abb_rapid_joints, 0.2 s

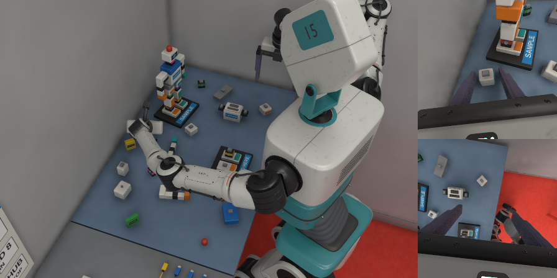R joints 133 61 -121 120 -70 88 121, 376 -279 248, 1 -1 -100, -93 -37 0, 128. L joints 67 14 -81 38 -72 35 -48, 719 45 26, 46 -57 -68, -78 -62 0, 59. Torso joints 334. Base. Camera -293 857 1389, 43 -50 -75, -75 -66 1
T_ROB_R: MoveAbsJ [132.6,61.3,-120.5,119.8,-70.0,87.7,121.1], vmax, fine, tool0;
T_ROB_R: g_MoveTo 127.5;
T_ROB_L: MoveAbsJ [66.8,13.5,-81.2,37.6,-72.3,35.5,-48.1], vmax, fine, tool0;
T_ROB_L: g_MoveTo 58.5;
Set_torso [334.5];
Set_base [0.0,0.0,0.0];

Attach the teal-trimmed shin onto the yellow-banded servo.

T_ROB_L: MoveAbsJ [66.8,13.5,-81.1,37.6,-72.3,35.5,-48.2], vmax, fine, tool0;
T_ROB_L: g_MoveTo 18.5;
Set_base [0.1,0.0,0.0];
